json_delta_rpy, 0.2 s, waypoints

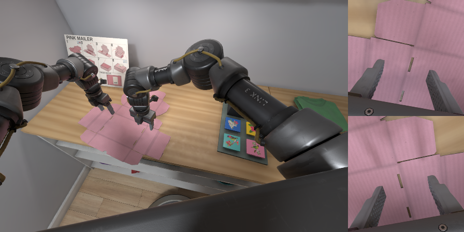R 527 66 57, 3 6 -100, -56 -83 -7, 65. L 663 271 56, -4 -5 -100, -55 -83 7, 65. Head -10 53. Camera 123 -13 642, 59 -10 -80, -17 -98 0

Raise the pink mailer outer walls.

{"right": {"position": {"x": 0.1, "y": -0.2, "z": 0.3}, "rotation": {"roll": 0.0, "pitch": -0.1, "yaw": 0.3}}, "left": {"position": {"x": 0.4, "y": 0.2, "z": 0.4}, "rotation": {"roll": 0.0, "pitch": -0.1, "yaw": 0.0}}}
